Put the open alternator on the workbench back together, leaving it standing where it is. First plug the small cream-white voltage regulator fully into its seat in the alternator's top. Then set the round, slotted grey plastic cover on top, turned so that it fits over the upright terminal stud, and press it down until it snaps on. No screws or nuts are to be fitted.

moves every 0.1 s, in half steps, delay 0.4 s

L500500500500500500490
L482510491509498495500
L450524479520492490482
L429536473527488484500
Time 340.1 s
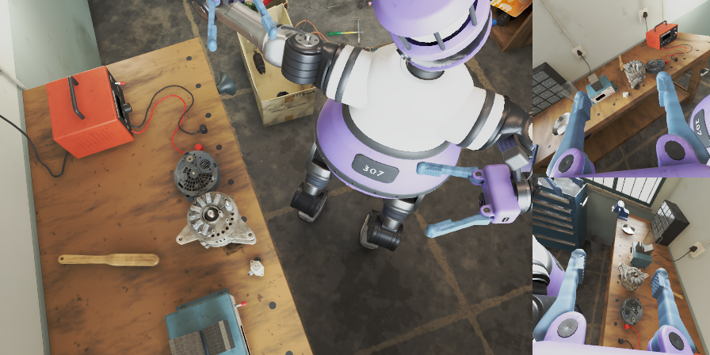C568 R484632371522539411404493474100e455681454 L559649299403526503506510599100e662689265

L423542475529486481490
L421550480525484479500
L418558486523482480491
L419564488519482478500
L422570492517480477490
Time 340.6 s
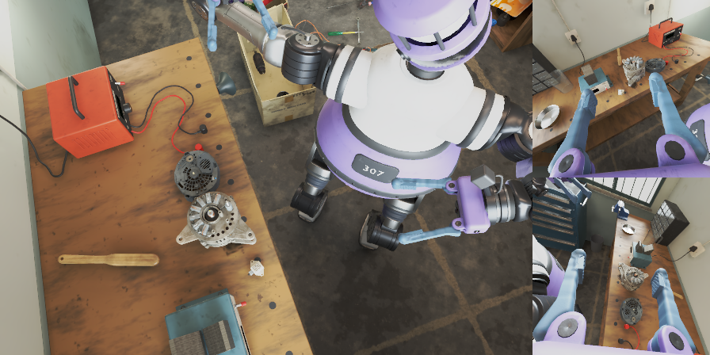C568 R484632371522539411404493474100e455681454 L548655295406534502500493600077e654689262

L426572498512478479500
L428576499508476479491
L431580501503476479500
L435582502500476480494
L438584500497474483500
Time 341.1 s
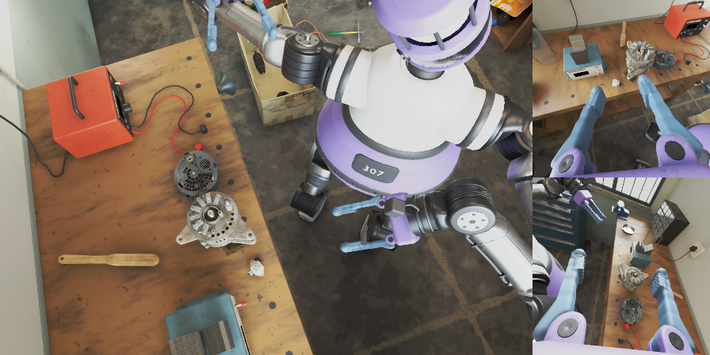C568 R484632371522539411404493474100e455681454 L525673292415553495480476595052e632687259

L443586499492474485500
L446588497488474488500
L448590493485476491500
L451592490483478494500
L458592487482482496500
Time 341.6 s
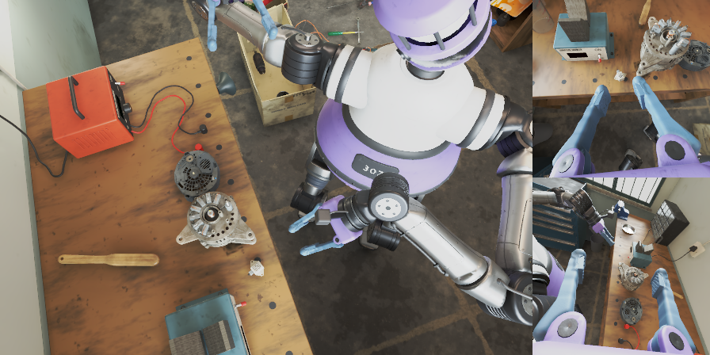C568 R484632371522539411404493474100e455681454 L507696292430567477454481587036e610688262

L467582486486488498500
L477560487491494500500
L488534492496498500500
L497512496
hold
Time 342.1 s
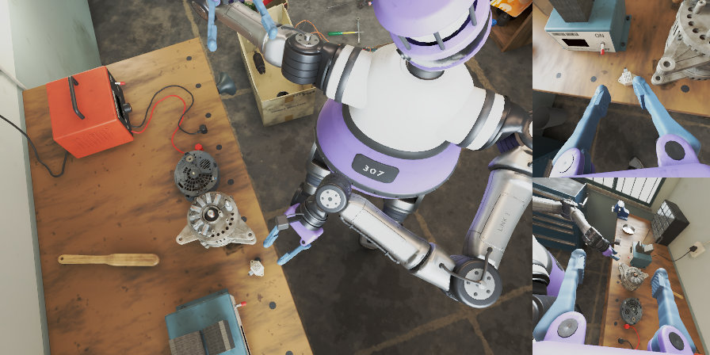C568 R484632371522539411404493474100e455681454 L494721289442567454437498577036e593695270

hold
L485514495500502500497
L472528489500502500496
L470532488
L475528488
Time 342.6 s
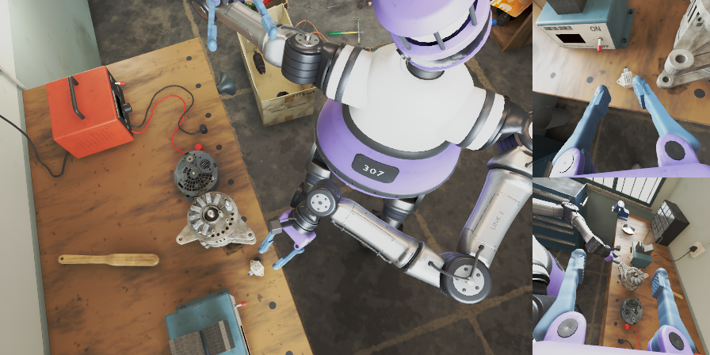C568 R484632371522539411404493474100e455681454 L491727288442566451435500576036e591698272

L481526489500502500500
L486524491
L490522493
L491516496
L495508496
